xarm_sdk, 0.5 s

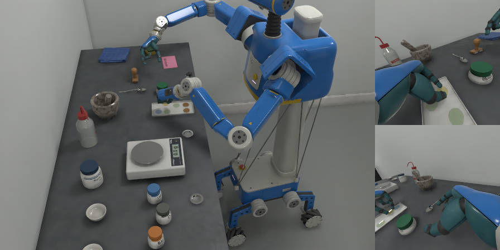R 563 -303 110, -7 76 -65, 99 10 1, 41, tips 15 9 124, 15 85 125, 7 44 74. L 557 -36 40, 2 -48 -88, -98 16 -11, 6, tips 15 -30 125, 16 -57 125, 7 -45 66. Base. Camera 796 1480 1176, -17 -75 -64, -97 25 -3
right.set_servo_cartesian([562.9, -303.1, 110.0, 179.3, -49.5, 96.5])
right.set_gripper_position(360)
right.move_thumb(15.0, 8.8, 124.3)
right.move_index(15.2, 85.3, 125.4)
right.move_middle(6.6, 43.6, 74.2)
left.set_servo_cartesian([557.1, -36.2, 40.3, -173.0, -27.6, -102.7])
left.set_gripper_position(57)
left.move_thumb(14.9, -29.5, 124.6)
left.move_index(16.1, -57.3, 125.5)
left.move_middle(6.6, -44.7, 65.8)
base.move(0.0, 0.0, 0.0)

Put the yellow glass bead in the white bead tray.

right.set_servo_cartesian([563.0, -302.8, 110.1, 179.3, -49.4, 96.5])
right.set_gripper_position(363)
right.move_thumb(15.0, 8.5, 124.3)
right.move_index(15.1, 85.5, 125.4)
right.move_middle(6.6, 43.6, 74.3)
left.set_servo_cartesian([558.0, -33.5, 30.0, -173.0, -27.6, -102.7])
left.set_gripper_position(0)
left.move_thumb(15.2, -34.8, 123.5)
left.move_index(16.1, -52.3, 124.5)
left.move_middle(6.6, -44.7, 65.0)
base.move(0.0, -0.3, 0.0)
